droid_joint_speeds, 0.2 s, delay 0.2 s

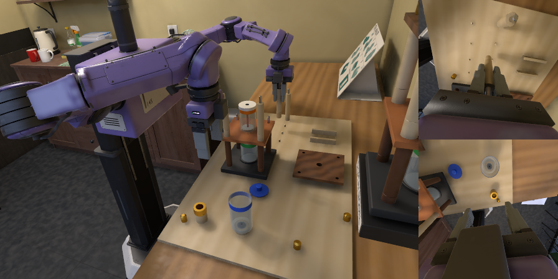R joints 136 61 60 112 -28 -115 83, 445 -268 265, 0 0 -100, 0 -100 0, 70. L joints 105 55 78 102 -48 -107 -10, 509 247 160, 1 0 -100, 100 0 1, 19. Torso joints 717. Base. Camera 696 -769 627, -38 76 -53, 92 39 -10

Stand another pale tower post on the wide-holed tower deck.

[0.00, 0.01, 0.00, 0.00, 0.00, 0.00, 0.00, 0.25, 0.45, -0.40, -0.02, 0.17, 0.48, -0.05, 0.56, 1.00, 0.000, 0.000, 0.000, 0.00]
